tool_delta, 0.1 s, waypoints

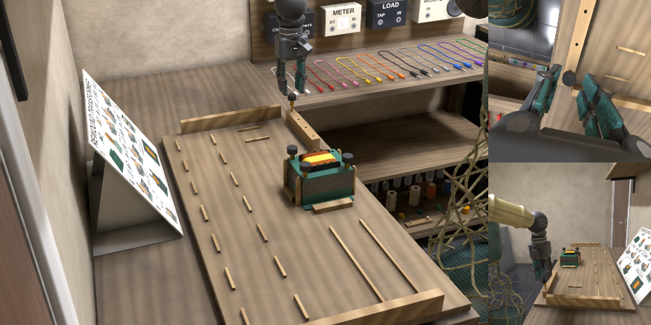R 103 594 1429, 0 100 0, -97 0 -24, 36. Camera 728, -3 51 86, 100 5 0

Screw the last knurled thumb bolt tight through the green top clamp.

R500499517500500500500
